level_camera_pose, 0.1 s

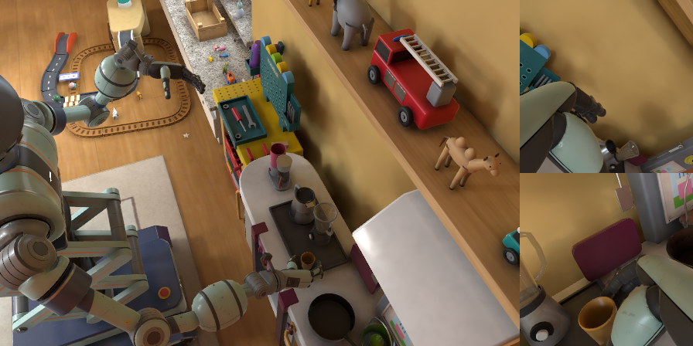R 145 1271 578, 31 57 76, 93 -1 -37, 58, tips 15 11 125, 23 84 126, 6 83 125, -10 40 67. L -233 889 969, 50 25 -83, -82 -17 -55, 96, tips 15 12 123, 21 -106 124, 4 -106 125, -13 -107 122. Camera 1318, 0 80 59, 100 0 0
R536818395531557576593499463058t500500500i500500500m500500500r500500500 L442722492550525417418483445096t500500500i500500500m500500500r500500500

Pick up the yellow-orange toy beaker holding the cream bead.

R536818395531557576593499463051t500504500i500496500m500495500
